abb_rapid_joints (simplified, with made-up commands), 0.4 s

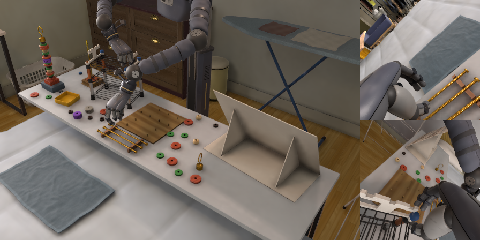R joints 77 -7 -88 58 105 -60 -51, 489 201 244, 0 0 -100, -30 95 0, 29, tips 15 25 124, 24 68 125, 6 69 125, -10 40 66, -22 39 60. L joints 54 49 -69 63 52 -40 34, 660 419 116, 0 0 -100, -99 -17 0, 27, tips 15 -26 124, 24 -68 126, 7 -68 126, -10 -40 66, -21 -39 60. Torso joints 815. Base. Camera 1143 1618 982, -47 -68 -57, -83 56 0
T_ROB_R: MoveAbsJ [77.0,-6.9,-87.8,58.0,104.8,-60.3,-50.5], v10, fine, tool0;
T_ROB_R: g_MoveTo 28.7;
T_ROB_R: Set_thumb [15.3,24.7,124.5];
T_ROB_R: Set_index [24.0,68.3,124.8];
T_ROB_R: Set_middle [6.0,68.6,125.1];
T_ROB_R: Set_ring [-10.0,40.2,66.0];
T_ROB_R: Set_little [-21.5,38.8,59.6];
T_ROB_L: MoveAbsJ [54.2,48.8,-69.2,62.7,52.4,-40.2,33.7], v10, fine, tool0;
T_ROB_L: g_MoveTo 27.4;
T_ROB_L: Set_thumb [15.0,-25.8,123.9];
T_ROB_L: Set_index [23.5,-68.1,125.7];
T_ROB_L: Set_middle [6.7,-68.2,125.5];
T_ROB_L: Set_ring [-9.7,-39.9,66.1];
T_ROB_L: Set_little [-21.4,-39.1,59.6];
Set_torso [814.5];
Set_base [0.0,0.0,0.0];

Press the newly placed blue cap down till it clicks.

T_ROB_R: MoveAbsJ [76.1,-7.0,-87.9,57.5,104.4,-59.9,-51.2], v30, fine, tool0;
T_ROB_R: g_MoveTo 28.9;
T_ROB_R: Set_thumb [15.3,25.6,124.4];
T_ROB_R: Set_index [23.9,68.3,124.8];
T_ROB_R: Set_middle [6.0,68.0,125.0];
T_ROB_R: Set_ring [-10.1,40.7,65.4];
T_ROB_R: Set_little [-20.6,39.1,60.0];
T_ROB_L: MoveAbsJ [54.1,48.7,-69.2,62.6,52.4,-40.2,33.6], v10, fine, tool0;
T_ROB_L: g_MoveTo 27.0;
T_ROB_L: Set_thumb [15.1,-25.6,123.9];
T_ROB_L: Set_middle [6.7,-68.3,125.6];
T_ROB_L: Set_ring [-9.7,-39.9,66.2];
T_ROB_L: Set_little [-20.8,-39.1,58.9];
